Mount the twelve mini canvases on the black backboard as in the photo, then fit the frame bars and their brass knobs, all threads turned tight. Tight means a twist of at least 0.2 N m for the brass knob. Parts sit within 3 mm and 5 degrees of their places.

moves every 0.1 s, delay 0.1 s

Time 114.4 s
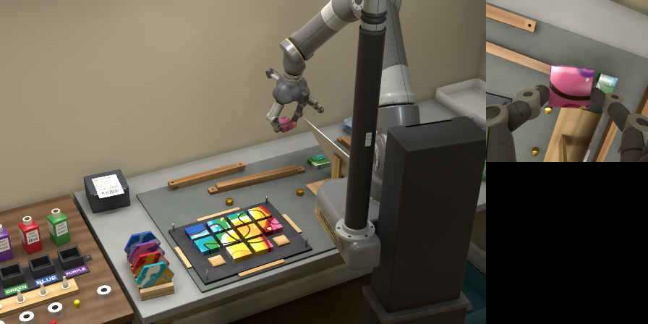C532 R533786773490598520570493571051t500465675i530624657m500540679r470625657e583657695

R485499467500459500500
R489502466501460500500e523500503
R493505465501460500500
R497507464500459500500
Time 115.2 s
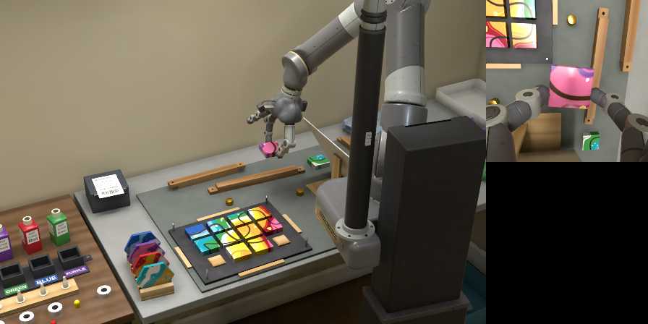C532 R525789742477597500452488587051t500465675i530624657m500540679r470625657e601657697

R506514467500460501500e518517515
R507515466500459501500e513517514
R507516465500459501500e508516514
R506517463500459500500e504516514
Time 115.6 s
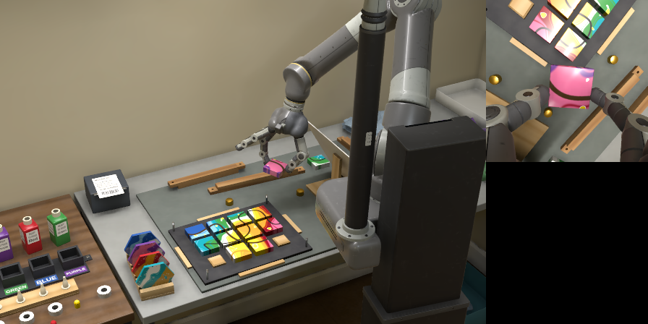C532 R527795726480597487410487541051t500465675i530624657m500540679r470625657e609664703

R504519457499460501500e497515514
R503522453499462501500e489513514
R500523451500469500500e482510513
R496523452500477500500
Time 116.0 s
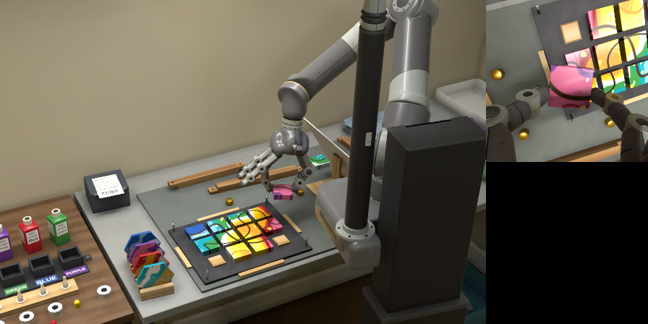C532 R529804707490597477403485481051t500465675i530624657m500540679r470625657e608670709

R495521460500486500500
R495519470499493500500
R496517481499497501500
R498514490
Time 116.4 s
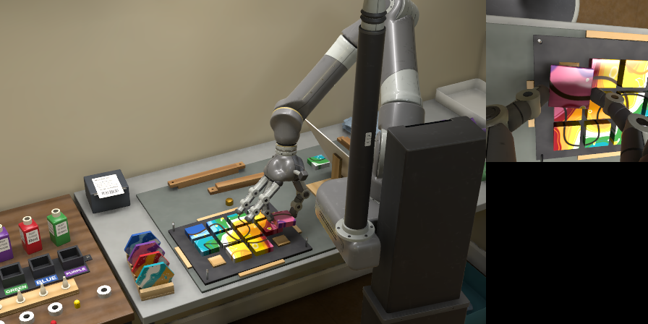C532 R527814689496597475411485457051t500465675i530624657m500540679r470625657e597674713

R499508495500500500500
hold
hold
hold
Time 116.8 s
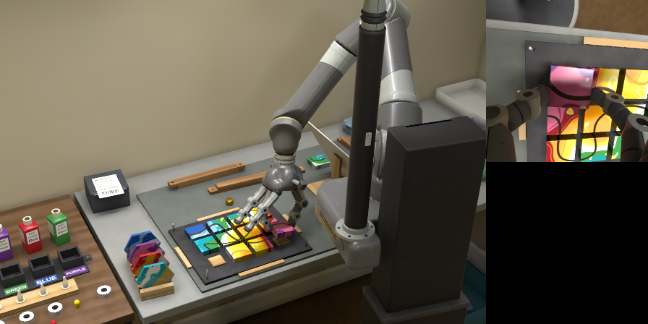C532 R526818686496597475411485456051t500465675i530624657m500540679r470625657e593676715

hold
R500502501
R501506502500499501500
R501510503499497502500
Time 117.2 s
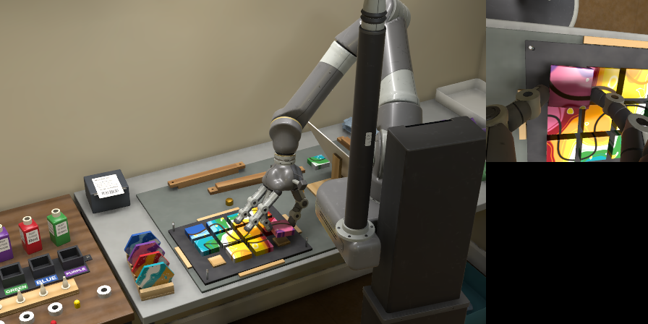C532 R527818686496597475411485456051t500465675i530624657m500540679r470625657e593676715

R501512502499496502500
R501512501
R500510501
R500507500
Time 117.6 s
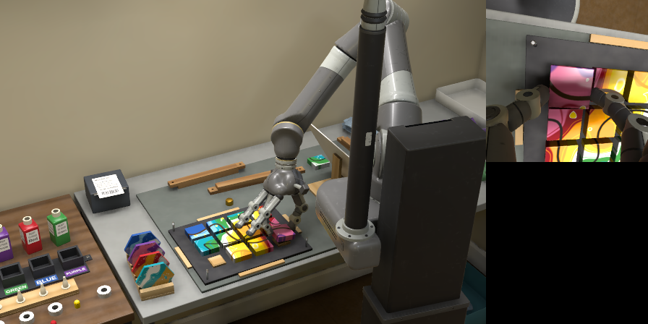C532 R527823687494596473414482453051t500465675i530624657m500540679r470625657e593680718

R500503500
R500501500
hold
hold
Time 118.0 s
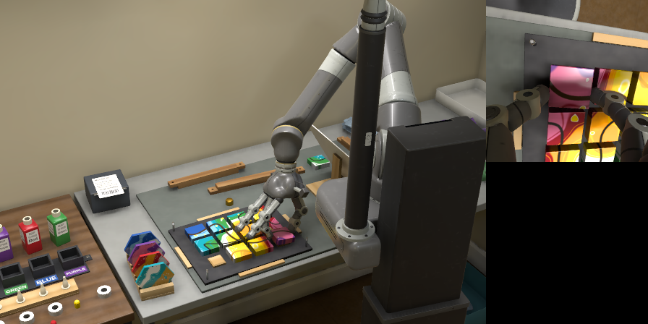C532 R527825687495596474414482453051t500465675i530624657m500540679r470625657e591682719

Rt500498501m500493499
R500499500t500499500m500498500
Rm500501500
R500498501t500500499m500503500
R500494501t500498500m500504500
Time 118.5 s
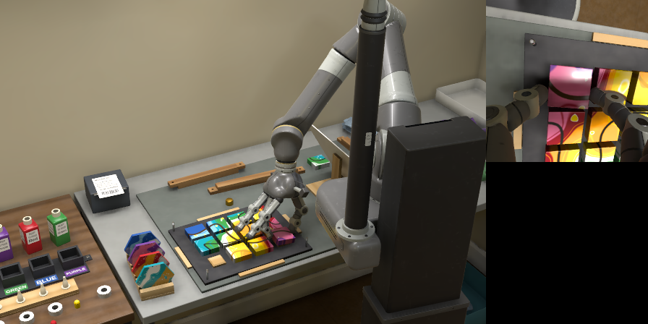C532 R527825687495596474414482453054t500463675i530624657m500541680r470625657e591681718

R500489503t500496500m500505500
R498481508t500492500m500504499
R495475516500502500500t500492501m500501499
R493472527500507500500
